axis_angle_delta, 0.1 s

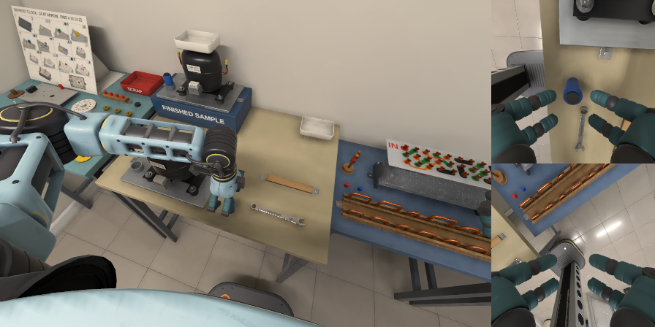R 313 -387 1046, 0 0 -100, -62 -79 0, 37, tips 18 -27 111, 19 26 111, -19 27 111, -19 -27 111. L 364 122 876, 0 0 -100, 100 -7 0, 40, tips 19 28 113, 19 -28 113, -19 -28 112, -19 28 113. Base. Camera 124 16 1393, 58 13 -80, 22 -97 0

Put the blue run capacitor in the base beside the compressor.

right position: 0.0 0.0 0.0; gripper: 3.7; thumb: 0.0 0.0 0.0; index: 0.0 0.1 0.0; middle: 0.0 0.0 0.0; ring: 0.0 0.0 0.0
left position: 0.0 0.0 -0.6; gripper: 3.6; thumb: 0.0 -0.2 -0.3; index: 0.0 0.2 -0.3; middle: 0.0 0.3 -0.3; ring: 0.0 -0.3 -0.3
base: 0.0 0.0 0.0
